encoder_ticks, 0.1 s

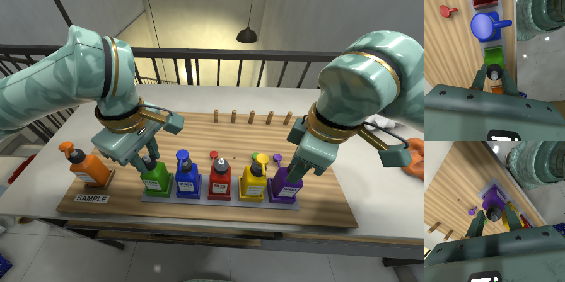R joints 88 44 -63 133 -142 141 153, 382 -171 150, 0 0 -100, -85 52 0, 44. L joints 89 39 -65 130 146 -140 -151, 388 149 151, 0 0 -100, -92 40 0, 32. Torso joints 235. Base. Head 2 50. Camera 188 3 464, 64 2 -77, 4 -100 0
3044,2548,1328,3556,437,3648,3794,44,3063,2497,1305,3526,3712,454,328,32,235,0,0,2048,2071,2618

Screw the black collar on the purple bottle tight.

3041,2550,1333,3558,439,3646,3795,44,3061,2497,1304,3529,3707,453,332,44,235,0,0,2048,2071,2618
